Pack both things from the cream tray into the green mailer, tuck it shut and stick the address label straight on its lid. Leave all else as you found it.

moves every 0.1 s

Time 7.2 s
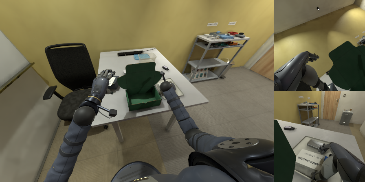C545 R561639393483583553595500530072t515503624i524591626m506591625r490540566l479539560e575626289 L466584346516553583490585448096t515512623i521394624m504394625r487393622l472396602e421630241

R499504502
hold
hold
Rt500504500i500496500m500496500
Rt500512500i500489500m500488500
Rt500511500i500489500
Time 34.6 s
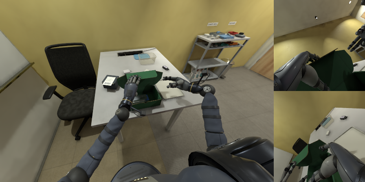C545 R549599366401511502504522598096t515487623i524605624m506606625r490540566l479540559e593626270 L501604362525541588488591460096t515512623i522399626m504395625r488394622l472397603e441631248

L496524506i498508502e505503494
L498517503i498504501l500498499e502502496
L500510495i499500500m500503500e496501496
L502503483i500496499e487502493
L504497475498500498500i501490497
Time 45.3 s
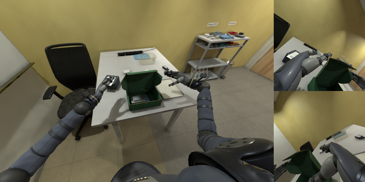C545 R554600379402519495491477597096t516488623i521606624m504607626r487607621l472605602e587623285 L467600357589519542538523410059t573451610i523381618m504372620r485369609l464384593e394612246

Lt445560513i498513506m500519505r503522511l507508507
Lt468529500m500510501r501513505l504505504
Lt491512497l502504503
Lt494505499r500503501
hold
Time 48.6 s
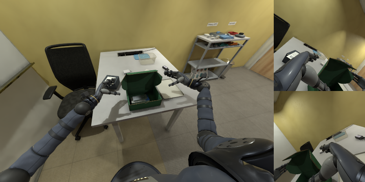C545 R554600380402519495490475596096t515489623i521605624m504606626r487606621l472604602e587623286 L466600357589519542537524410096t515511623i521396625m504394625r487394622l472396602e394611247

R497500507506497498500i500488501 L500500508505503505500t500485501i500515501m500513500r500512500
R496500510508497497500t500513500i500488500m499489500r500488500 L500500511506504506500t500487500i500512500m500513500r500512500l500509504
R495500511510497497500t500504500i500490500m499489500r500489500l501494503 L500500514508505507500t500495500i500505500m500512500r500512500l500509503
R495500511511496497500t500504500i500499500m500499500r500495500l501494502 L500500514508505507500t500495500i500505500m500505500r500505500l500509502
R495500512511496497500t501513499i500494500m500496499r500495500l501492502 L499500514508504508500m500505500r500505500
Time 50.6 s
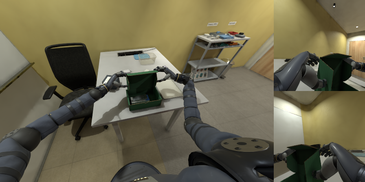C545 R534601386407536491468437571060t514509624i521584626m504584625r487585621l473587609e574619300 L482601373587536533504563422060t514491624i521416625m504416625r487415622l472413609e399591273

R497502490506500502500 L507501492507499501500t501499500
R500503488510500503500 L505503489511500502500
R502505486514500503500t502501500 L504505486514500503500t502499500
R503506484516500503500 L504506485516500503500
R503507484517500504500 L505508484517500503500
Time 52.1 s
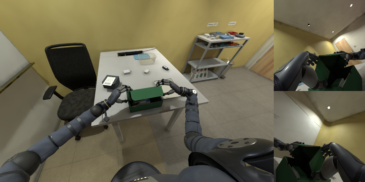C545 R540615364409542506460411523067t515505624i521588625m504587625r487587621l473589609e574628285 L487615351578541546475589462067t515495624i522412625m504413625r487413622l472410609e398607257

R502502498 Lt500499500
R501500499500500499500t500501500i500498501 L500500500500501501500
Li500504500
hold
Ri500497500 Li500504500
Rt499496500i500502500m500505500r500505500l500504499 Li500504501
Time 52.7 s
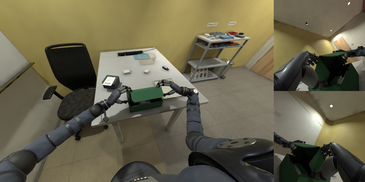C545 R541615363411544505458412522067t516506624i521588625m504587625r487587621l473589609e575628285 L487615350577544545472588461066t515494624i521412625m504413625r487413622l472411609e396605258

R502498502t499494500i500505500m500506500r500507500l500506498
R505494504i500506500 Li500504501
R508489506499501499500i500503500l500502499 Li500505500
R508484507496503497500t500499500
R504480504493505494500
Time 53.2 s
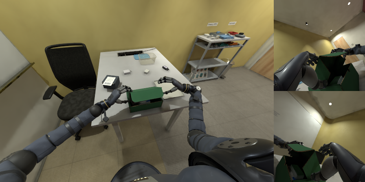C545 R544610366412548506455415527078t515500624i521594625m504593625r487594621l473592608e577626287 L487615350577544545472588461066t515494624i521413626m504413625r487413622l472411609e396605258

R499477500491506492500
R496476496490508491500
R494476495489509490500
R493476495488509489500 L500501499
R492477495488509489500t500498500i500502500m500502500r500502500l499504498
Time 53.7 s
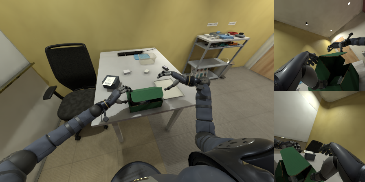C545 R542597364425566507446433551078t515500624i521593625m504593625r487594621l473592608e585624284 L487615350578544545472588461066t515494624i521413626m504413625r487413622l472411609e396605258

R489482495488509490500
R485488494488508490500m500502500
R481493493488508490500
R478497493488509489500
R477500493489509489500
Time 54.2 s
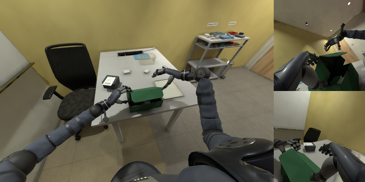C545 R534593361439580502445456571082t515498624i521595625m504595625r487596621l473593608e593619287 L487615350577544545472588461066t515494624i521413626m504413625r487413622l472411609e396606258

R477500493489509490500
R476501492488509490500
R475503492488509489500e494489522
R473505492488509489500
R471508491488508490500
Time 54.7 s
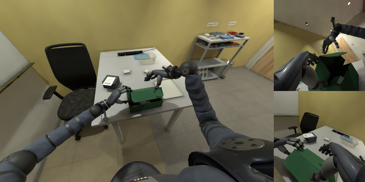C545 R519596355459591491453488587082t515498624i521595625m504595625r487596621l473593608e591613297 L487615350577544545472588461066t515494624i521413626m504413625r487413622l472411609e396606258

R471511491489508491500
R474513492490507491500t500503500i500497500m500498500r500497500l499502499
R482515494493505493500t501507501 L499499501
R490517496495503496500t500502500i500498500r500498500 L498498502t500504500i499500500m500496500r500496500l500496499
R496516497t500508501i500496501m500498500 L496496505499500502500t500508500i500493500m500491500r500491500l500492497
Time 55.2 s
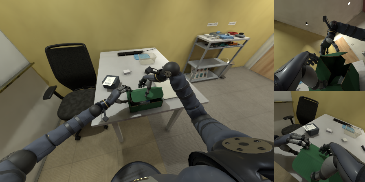C545 R510604351469593481462506592075t515502625i521593625m504593625r487593621l473591608e583611304 L486615351577545545472588461068t515496624i521413626m504411625r487411622l472409608e396605258

R499514498499500500500t500498500i501500500m500499500 L494493509498501504500t500508500i500490500
R500509499i500501500 L495494513495502507500i500491500
R500505500t500496499i500502499 L496496515493503510500i500496500
Rr500497500l499501500 L497498517492504513500
Rt500505500i500497500m500498500r500495500l500499501 L499500517491504515500
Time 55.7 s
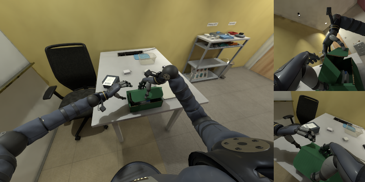C545 R509607351469593481462506592077t515501624i521593625m504593625r487593621l473591609e584613302 L484613358570563535455576453083t515502624i521404626m504404625r487404622l472403606e393588268

Rt500506501r500495500 L500502517490504516500
Rt500506501r500498500 L500503517490504516500
Rt500506500i500497500m500496500l500498500 L501504518490503515500
Rt499502500i500499500 L503507518490503515500
Rt499500500m500497500 L504510518491504516500
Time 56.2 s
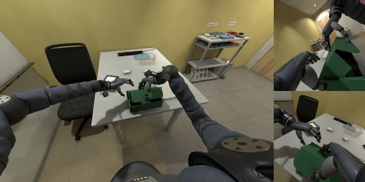C545 R509607351469593481462506592070t516505625i521589625m504593625r487592621l473588609e584613302 L484618367550585516433550445083t515502624i521404626m504404625r487404622l472403606e402561285

Ri500501500 L505512518491504516500
Rt500499500i500501500 L506513518490504515500
Rt500499500m500498500 L506513517491504515500e549495517
Rt500498500i500501500r500499500e500500500 L505514513493503513500e540508512
Ri500501500e500500500 L504517508494502510500e531516507
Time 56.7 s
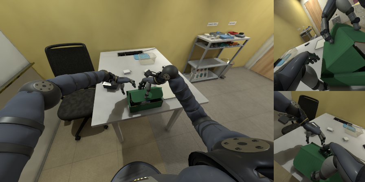C545 R509607351469593481461506592073t515503625i521590626m504593625r487592621l473588609e584613302 L485626375527596498420521444083t515502624i521404626m504404625r487404622l472403606e427555295

L503517502497501506500e517515504
Ri500501500 L502515497499501503500e503511499
L501509495e496508500
Rt500502500i500499500 L501504496
Rt500503500m500498500
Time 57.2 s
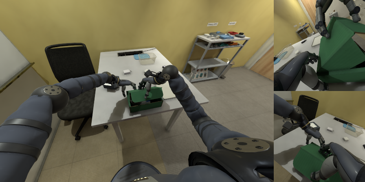C545 R510607351469593481462506592073t515503625i521590626m504592625r487591621l473588609e584613302 L486631374523597495418516445083t515502624i520404626m504404625r487404622l472403606e430560296

Rt500504500
Rt500502500
Rt499500500
Rt499502500m500497500r500498500
R500501499501500500500t500505500i500498500m500496500 Li501501499
R500502499504500501500t500506500
R500504498507499501500i500498500
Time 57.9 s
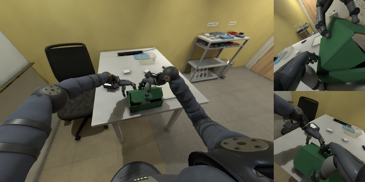C545 R509608351468594485461502592069t516506625i521588626m504591625r488590621l473588609e585614301 L486631374523597495418516445083t515502624i521404625m504404625r487404622l472403606e430560296

R500505498510499502500t500505500i500498500m500496500r500498501l500498500 Li501501500
R500505499511499502500t499505500i500497500m500495500
R500506499511499502500t499505500i500497500m500495500l500497500 Li501501501
R500506500511499502500t499505500i500497500m500495500l500497500
R500505500511499502500t500505500i500497500l500497500
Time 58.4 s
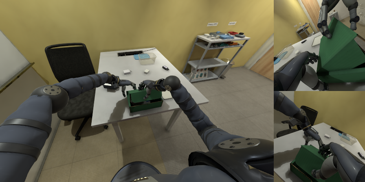C545 R509610351465594503459482590059t516510625i521584625m504586625r488589622l473584609e589618293 L486631374523597495418516444083t515502624i521404625m504404625r487404622l472403606e430560296

R500506500511499502500t500506500i500496500m500496500l500497500 L500500500500500500500
R500507500511499503500i500496500m500496500l500497500
R501507499511498503500t499505500i500496500m500496500l500497500
R501507499512498502500t499506499i500496500m500497500l500497500
R500508499512499502500t499506499m500497500l500497500 Li502500500
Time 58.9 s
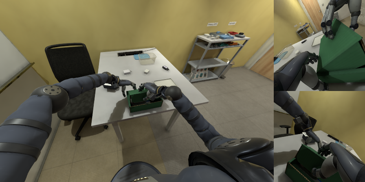C545 R509613351460589521458462582050t516515624i521580626m504581625r488589622l473579609e594621282 L486631374523597495419516444083t515502624i521404625m504404625r487404622l472403606e430560296

R500509498511500503500i500496500m500497500l500497500
R501510497510500503500t499505500i500495500m500496500l500497500
R501511497509499503500m500496500l500497500
R501510498508499503500t499505500 Li501501501
R501510498507500502500
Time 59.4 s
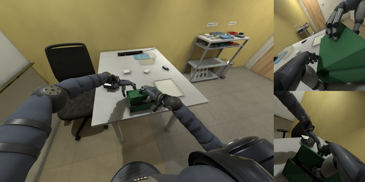C545 R510617350455582535460446574046t516517624i521578626m504578625r488589622l473575609e596624269 L486631374523597495419516444083t515502624i522404626m504404625r487404622l472403606e430560296

R501508497503500502500t500501500i500499500m500500499l500501500
R502506497497499502500t500499500i500502500m500502500r500501500l500502500 Li500501500
R502504497490499501500t500497500i500503500m500503500r500503500l500504500
R502502497485499500500t500500499i500499500m500499500r500501500l500501500 Li500501500
R502502497484499499500t500501500i500500499m500499500r500502500l500502500
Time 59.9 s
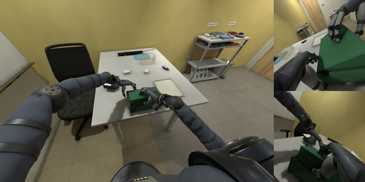C545 R510619348453584525460454579055t516513624i521582626m504584625r488591622l473578609e599623269 L486631374523597495419516444083t515502624i521404626m504404625r487404622l472403606e430560296

R502503497484499497500t500496500i500505500m500503500r500506500l500507500
R501502497486500495500t499489500i500511500m500508500r500510500l500515499 L499499500
R501502496488501494500i500509500m499508500r500506500 L498496500
R500504497491501495500m499506500r500500499l500507499 L494489501e493498500
R500505499493501496500m499503500r500495499 L489481503t500494500i500503499m500505500r500504500l500503501e488495497
